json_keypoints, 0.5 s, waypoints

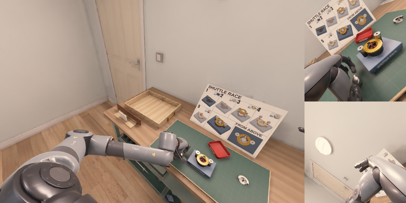R 517 -241 1163, 16 97 16, 98 -17 8, 96, tips 17 -13 122, 29 106 124, 6 107 125, -13 41 68. L 516 88 829, -1 -3 -100, -95 31 0, 20, tips 17 -21 108, 26 -72 109, 6 -44 75, -13 -40 66. Camera 126 44 1440, 71 41 -57, 50 -87 0
{"right": {"points": [497.8, -358.3, 1143.4, 460.0, -231.4, 1158.6, 573.9, -251.5, 1167.5], "thumb": [16.8, -12.6, 122.0], "index": [29.0, 105.7, 123.6], "middle": [5.6, 106.6, 124.6], "ring": [-13.1, 40.6, 67.6]}, "left": {"points": [516.6, 91.4, 948.9, 496.7, 94.3, 828.9, 534.9, 81.7, 829.0], "thumb": [17.2, -21.0, 107.8], "index": [26.2, -71.6, 108.7], "middle": [5.6, -43.9, 74.5], "ring": [-13.1, -40.0, 66.4]}}

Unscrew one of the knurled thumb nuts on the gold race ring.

{"right": {"points": [497.5, -358.4, 1143.4, 476.6, -234.4, 1159.9, 557.2, -248.8, 1166.2], "thumb": [17.0, 7.2, 124.0], "index": [26.9, 82.5, 124.8], "middle": [5.6, 83.6, 124.6], "ring": [-13.0, 41.0, 67.3]}, "left": {"points": [517.1, 93.4, 996.7, 496.6, 96.5, 876.7, 536.0, 83.5, 876.8], "thumb": [17.2, -20.5, 107.8], "index": [26.4, -71.7, 108.6], "middle": [5.6, -43.9, 74.6], "ring": [-13.2, -40.3, 66.2]}}
